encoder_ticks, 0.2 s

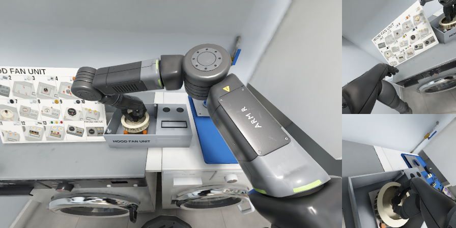R joints 119 -2 -110 73 93 -107 139, 531 -18 88, 0 0 -100, 31 -95 0, 19, tips 16 30 124, 24 64 126, 6 64 125, -10 43 56, -22 42 51. L joints 124 100 -75 124 97 -92 20, 332 422 204, 0 0 -100, -100 9 0, 96, tips 15 12 123, 21 -106 124, 4 -106 125, -13 -107 122, -28 -104 102. Torso joints 203. Base. Head -20 35. Camera 143 -27 444, 69 -28 -67, -34 -94 5
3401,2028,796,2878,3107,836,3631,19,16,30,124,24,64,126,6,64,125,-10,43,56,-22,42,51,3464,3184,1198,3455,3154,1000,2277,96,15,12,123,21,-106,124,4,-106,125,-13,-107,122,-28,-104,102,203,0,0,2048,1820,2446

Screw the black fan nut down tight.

3404,2035,796,2895,3100,844,3618,17,17,30,124,24,63,126,6,63,125,-10,43,55,-21,42,51,3464,3184,1198,3455,3154,1000,2277,96,15,12,123,21,-106,124,4,-106,125,-13,-107,122,-28,-104,102,203,0,0,2048,1820,2446
